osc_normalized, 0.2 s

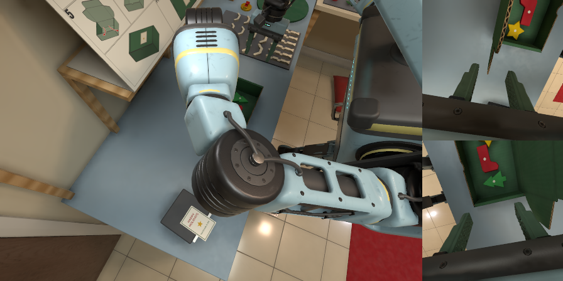R 409 -148 222, 2 19 -98, 100 -5 1, 66. L 507 87 241, -2 -5 -100, -100 4 2, 42. Base. Camera 369 444 726, 12 -40 -91, -93 -38 5

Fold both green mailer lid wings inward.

[0.172, -0.161, 0.107, -0.128, 0.006, 0.000, -0.20, 0.000, 0.000, 0.000, 0.000, 0.000, 0.000, 0.23, 0.000, 0.000, 0.000]
